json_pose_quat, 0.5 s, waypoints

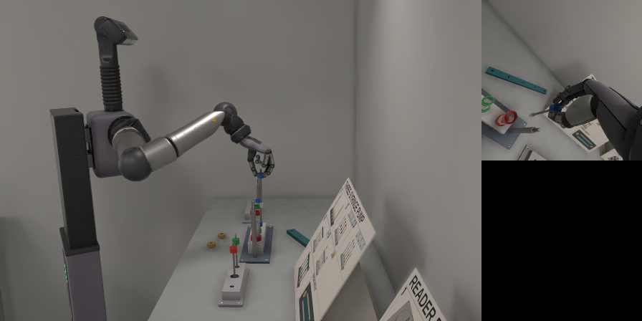R 384 -448 261, 0 0 -100, 84 -55 0, 13, tips 13 25 104, 20 50 105, 5 51 106, -8 36 47. Base. Camera -221 -1709 604, 39 90 -21, 91 -40 -4
{"arm": {"position": [0.384, -0.448, 0.261], "rotation": [0.000, -0.879, -0.477, 0.003], "gripper": 0.013, "thumb": [0.013, 0.025, 0.104], "index": [0.020, 0.050, 0.105], "middle": [0.005, 0.051, 0.106], "ring": [-0.008, 0.036, 0.047]}, "base": [0.000, 0.000, 0.000]}

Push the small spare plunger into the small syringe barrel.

{"arm": {"position": [0.440, -0.299, 0.247], "rotation": [0.003, -0.838, -0.545, 0.000], "gripper": 0.000, "thumb": [0.014, 0.036, 0.101], "index": [0.019, 0.045, 0.103], "middle": [0.005, 0.046, 0.103]}}
